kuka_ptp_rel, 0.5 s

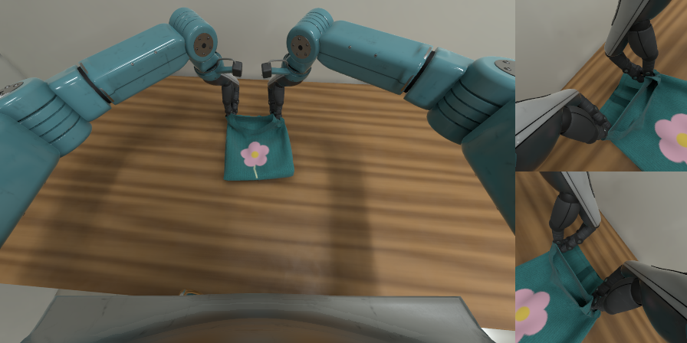R joints 95 18 -85 72 75 -72 41, 604 -53 77, -31 0 -95, 91 28 -30, 0, tips 16 40 125, 22 53 126, 3 50 124. L joints 89 20 -75 73 68 -78 37, 607 77 77, -31 0 -95, -91 27 30, 0, tips 13 -42 124, 22 -50 125, 3 -53 125. Torso joints 226. Base. Head 0 58. Camera 171 0 465, 53 0 -85, 0 -100 0

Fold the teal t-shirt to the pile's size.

R: PTP_REL {A1 -1.21, A2 -4.73, A3 0.93, A4 -11.76, A5 3.32, A6 -0.43, A7 -7.48}
L: PTP_REL {A1 -0.23, A2 -4.24, A3 0.51, A4 -11.19, A5 2.49, A6 0.38, A7 -6.74}
